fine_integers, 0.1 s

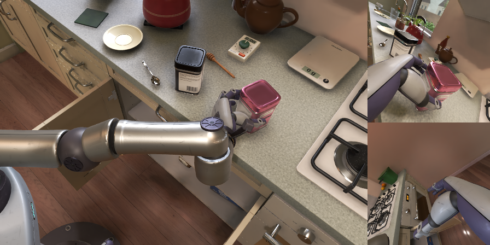R 369 -231 1087, 90 18 -40, 5 -95 -31, 106, tips 16 -12 136, 28 115 137, 6 116 138, -18 116 134. L 786 63 986, 90 12 -43, 13 -99 0, 87, tips 17 -1 137, 27 -104 138, 6 -105 138, -17 -105 134. Camera 446 -279 1571, 22 51 -83, 93 -36 2
36944,-23067,108704,-24046,1751,-15217,10560,1640,-1218,13571,2838,11475,13731,550,11579,13785,-1762,11583,13386,78595,6318,98558,-25860,-1683,-16392,8700,1657,-112,13730,2733,-10393,13840,550,-10530,13787,-1664,-10487,13375

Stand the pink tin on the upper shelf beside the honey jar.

36944,-23063,108703,-24043,1748,-15213,10560,1639,-1213,13573,2838,11469,13733,550,11575,13786,-1762,11577,13388,78848,6382,98363,-25806,-1663,-16468,8183,1657,-112,13630,2733,-10493,13840,550,-10430,13787,-1706,-10458,13378
